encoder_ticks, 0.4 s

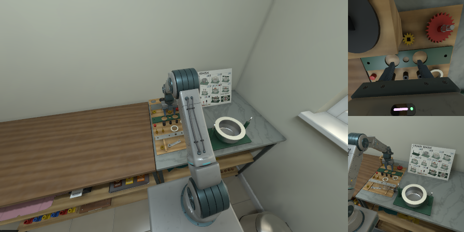R joints -1 44 -1 87 1 49 1, 638 5 55, -1 0 -100, -2 -100 0, 62. Torso joints 534. Base. Head -14 46. Camera 3 131 696, 68 -17 -72, -25 -97 0
2034,2549,2035,3040,2061,2609,2056,62,534,0,0,2048,1886,2569

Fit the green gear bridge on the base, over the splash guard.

2035,2559,2037,3041,2060,2595,2051,62,534,0,0,2048,1886,2568
